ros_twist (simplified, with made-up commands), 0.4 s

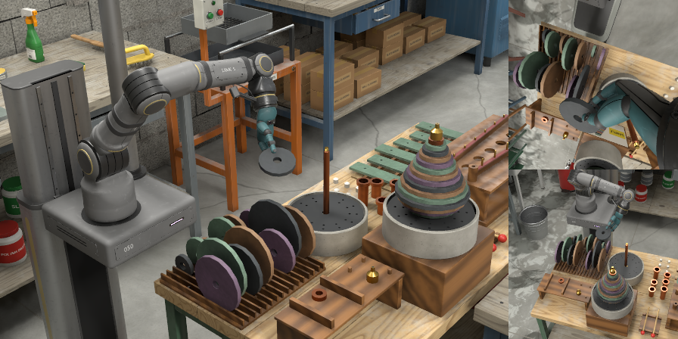R 393 248 265, 83 -47 -30, -26 14 -95, 6, tips 13 30 105, 18 48 106, 4 48 106. Base. Camera 1501 -949 1089, -62 63 -47, 73 68 -4

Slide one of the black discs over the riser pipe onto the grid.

twist: {linear: {x: 0.051, y: 0.224, z: 0.027}, angular: {x: -0.22, y: -0.56, z: 0.50}}
gripper: {position: 0.000}
thumb: {thumb_x: 0.000, thumb_y: 0.000, thumb_z: 0.000}
index: {index_x: 0.000, index_y: 0.000, index_z: 0.000}
middle: {middle_x: 0.000, middle_y: 0.000, middle_z: 0.000}
cmd_vel: {linear: {x: 0.000, y: 0.000}, angular: {z: 0.000}}
